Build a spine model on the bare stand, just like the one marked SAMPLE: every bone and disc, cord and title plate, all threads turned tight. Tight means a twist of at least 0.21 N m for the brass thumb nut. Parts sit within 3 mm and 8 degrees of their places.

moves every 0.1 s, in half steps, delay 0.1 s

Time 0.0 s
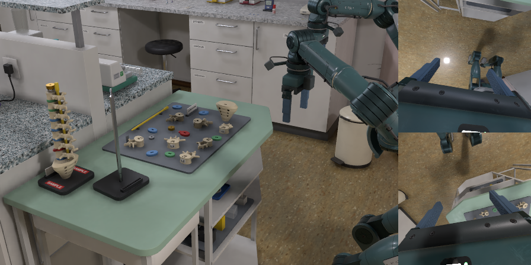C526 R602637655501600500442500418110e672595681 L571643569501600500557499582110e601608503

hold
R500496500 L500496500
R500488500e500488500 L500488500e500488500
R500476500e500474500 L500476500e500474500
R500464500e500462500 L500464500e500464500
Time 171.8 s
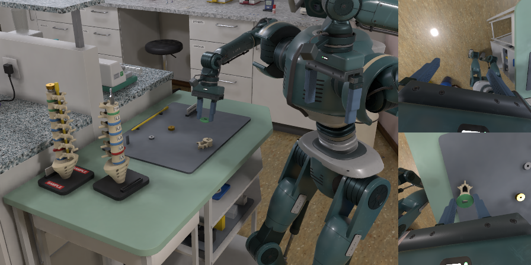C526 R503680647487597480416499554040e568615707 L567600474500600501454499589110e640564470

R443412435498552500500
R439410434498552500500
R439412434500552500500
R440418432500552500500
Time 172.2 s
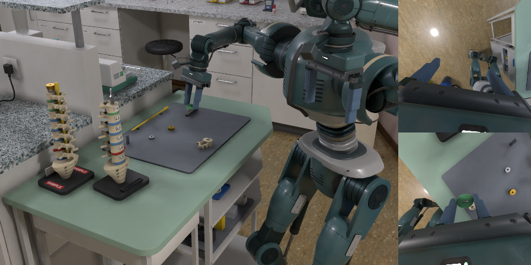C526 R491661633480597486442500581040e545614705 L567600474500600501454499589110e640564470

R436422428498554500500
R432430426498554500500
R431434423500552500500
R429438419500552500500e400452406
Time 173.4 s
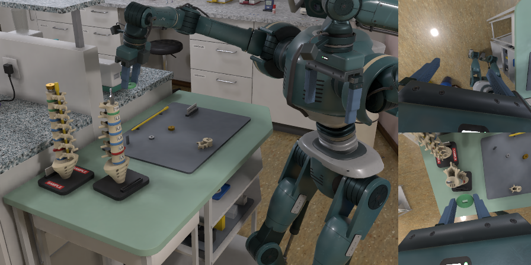C526 R447623582480597513551499586040e490588644 L567600473500600501454499589110e640564470

R468494466500520502500
R484498486500510502500
hold
hold
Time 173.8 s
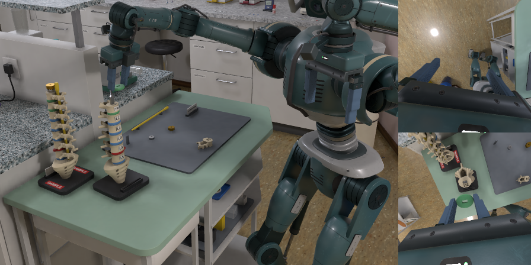C526 R441622575481597515561500579040e489587630 L567600473500600501454499589110e640564470

hold
hold
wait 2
R489500511
R479500522
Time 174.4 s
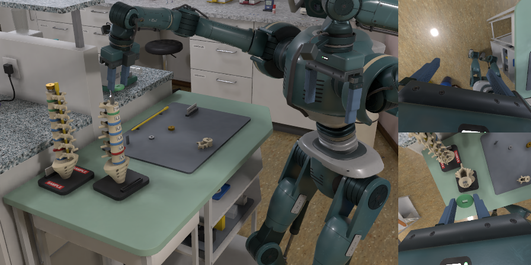C526 R441622576481597515561500579040e489587630 L567600473500600501454499589110e640565470

R472502531
R470502533502500502500
R477504525
R486506516
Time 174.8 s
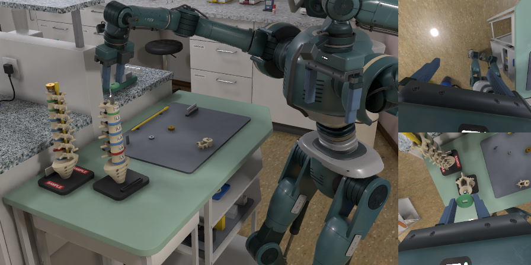C526 R435622581480597515561500579040e489587632 L567600474500600501454499589110e640565470

R493510507
R498512502
R500512500
R500510500
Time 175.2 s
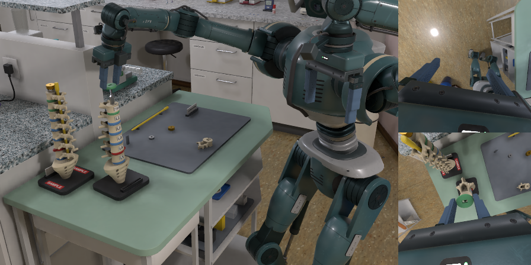C526 R433624583480597515561500579040e489588633 L567600474500600501454499589110e640565470

hold
hold
hold
R500510500
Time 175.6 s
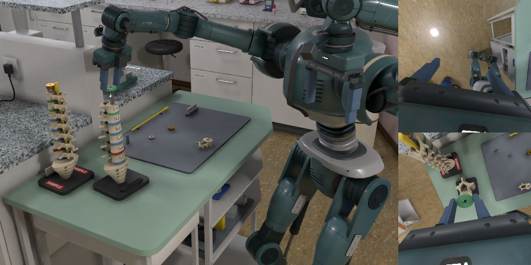C526 R434626583480597516561500579040e489589634 L567600473500600501454499589110e640565470

R500520500
R500532500
R500538500
R500538500
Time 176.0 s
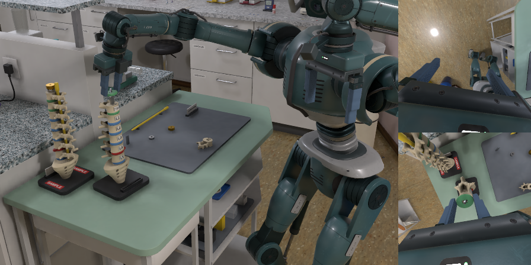C526 R434631583480597516561500579040e488591635 L567600473500600501454499589110e640565470

R498534500
R498524502
R500514502
hold
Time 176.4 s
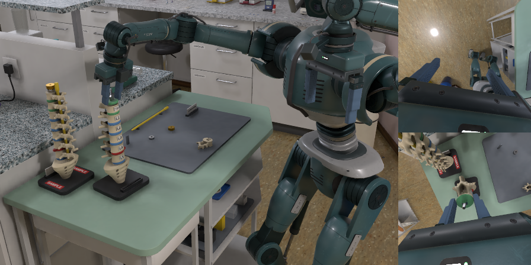C526 R434637583480597515561500579040e488594636 L567600473500600501454499589110e640565470

hold
R498502500
hold
R498502500500500500514
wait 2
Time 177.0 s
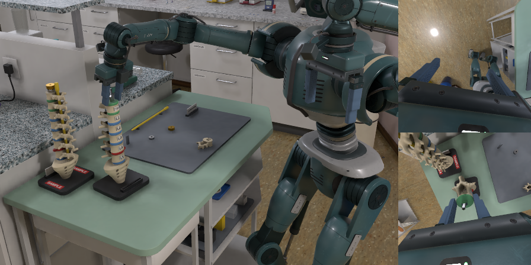C526 R434637583480597516561500579042e488594636 L567600473500600501454499589110e640565470

hold
R504496498
R518488488
R532476482500498500500
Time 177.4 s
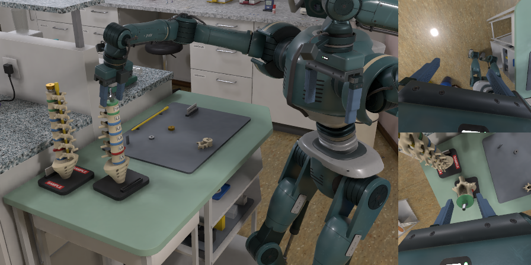C526 R434637583480597516561500579054e488594636 L567600473500600501454499589110e640565470

R551468492498490498500
R563468513498482498506
R571480543496472496500
R575500567497462494500
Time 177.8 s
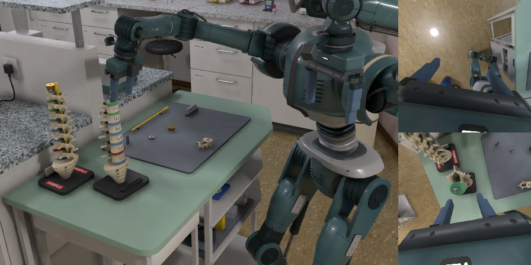C526 R443631582480597513555500583059e489592641 L567600473500600501454499589110e640565470

R573528577497456492500e531522612
R571554577499454492500e538532607
R568572574499456492500e546540604
R566582572499456492500
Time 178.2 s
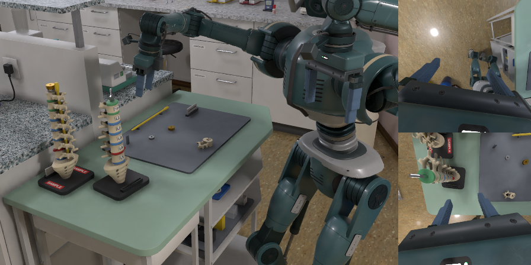C526 R459636597481598505528500596060e495596664 L567600474500600501454499589110e640564470

R566584572499454490500
R566584570501454490500
R566582570501456492500
R566582572501456492500
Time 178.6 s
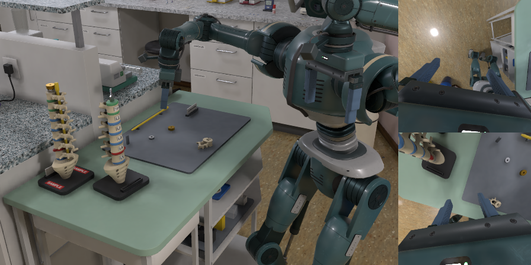C526 R473653613486599499495500600060e507605683 L567600474500600501454499589110e640565470

R566580572503456492500
R566582570503454492500
R566582570503454492500
R564580572503456492500
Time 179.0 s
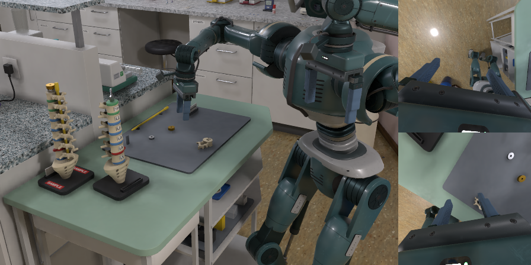C526 R487671628492600497462500593060e525611697 L567600474500600501454499589110e640565470

R564580570505456493500e579502531
R561576566505458495500e570500524 Le500504500
R552564556504466496500
R541550545504472496500
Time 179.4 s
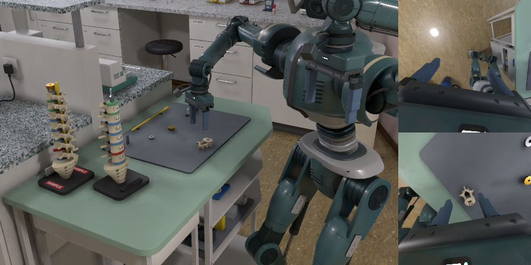C526 R501688643498600498435500576060e542611704 L567600474500600501454499589110e640565470

R528534532502480496500
R516520520502488498500
R507510509
hold
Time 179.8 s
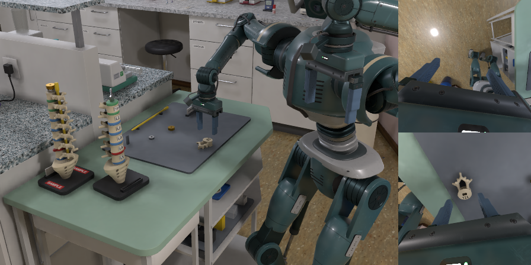C526 R507696651500600500424500565060e547609706 L567600473500600501454499589110e640565470

hold
hold
hold
R500512500500500500497
R500526500500500500492
